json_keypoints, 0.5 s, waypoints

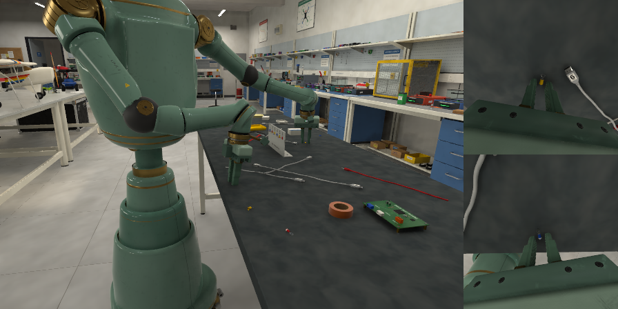R 354 41 13, -7 -11 -99, 86 -50 -1, 19. L 344 661 13, -3 14 -99, -95 -33 -1, 18. Base. Camera 848 -657 354, -56 78 -29, 81 58 0
{"right": {"points": [362.3, 54.9, 132.2, 336.7, 51.2, 13.4, 370.4, 31.5, 13.2]}, "left": {"points": [348.4, 644.3, 132.3, 326.2, 654.5, 13.2, 362.3, 666.9, 13.7]}, "base": [0.0, 0.0, 0.000]}

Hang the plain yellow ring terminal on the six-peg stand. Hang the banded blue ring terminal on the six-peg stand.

{"right": {"points": [361.7, 55.0, 137.2, 344.5, 45.9, 18.4, 361.7, 35.8, 18.3]}, "left": {"points": [348.1, 643.7, 138.1, 334.6, 656.9, 19.2, 353.6, 663.5, 19.4]}, "base": [0.4, 0.1, -0.001]}
